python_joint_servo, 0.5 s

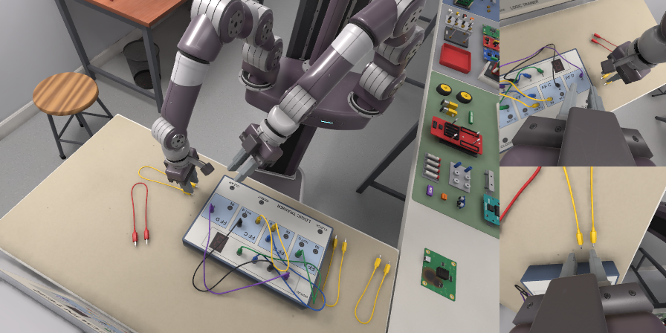R joints 21 37 13 97 16 38 61, 452 -303 62, 1 18 -98, -99 10 1, 26. L joints -40 23 13 95 19 14 -25, 466 -172 210, 40 -43 -81, -74 -67 0, 24. Torso joints 718. Base. Camera 844 -139 806, -56 -1 -83, -20 97 12
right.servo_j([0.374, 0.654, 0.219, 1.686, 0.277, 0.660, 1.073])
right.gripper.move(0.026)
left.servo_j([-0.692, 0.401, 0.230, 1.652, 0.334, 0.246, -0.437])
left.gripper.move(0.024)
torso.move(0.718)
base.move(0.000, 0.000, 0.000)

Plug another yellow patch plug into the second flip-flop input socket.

right.servo_j([0.335, 0.718, 0.261, 1.672, 0.321, 0.546, 1.121])
right.gripper.move(0.014)
